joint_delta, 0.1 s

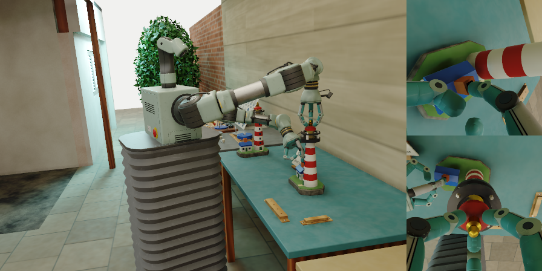R joints 109 31 -104 72 -109 112 -44, 588 -222 321, 0 1 -100, -67 -74 0, 24, tips 0 -20 147, 17 10 147, -17 10 147. L joints 73 -1 -83 35 -78 71 -96, 618 -131 120, -6 -75 -66, -5 -66 75, 9, tips 0 0 146, 16 -10 108, -16 -9 109. Torso joints 415. Base. Camera -412 -1356 643, 38 89 -23, 91 -41 -7

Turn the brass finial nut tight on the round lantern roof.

R507496484497514490146501t500500500i500500500m500500500 L495494496488496500494506t500491495i500500500m500500500 B500500500
